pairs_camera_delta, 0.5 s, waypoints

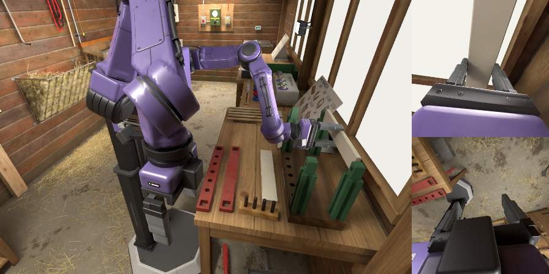R -50 130 380, 2 85 53, -34 50 -80, 94. L 449 -4 745, 98 9 -18, 2 85 53, 55. Base. Camera 638, -2 -85 -53

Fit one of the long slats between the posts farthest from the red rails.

R: position x=+0 y=-1 z=+0 | L: position x=+1 y=+83 z=+52 grip=-10 | base forward=+0 left=+0 turn_left=+0.0
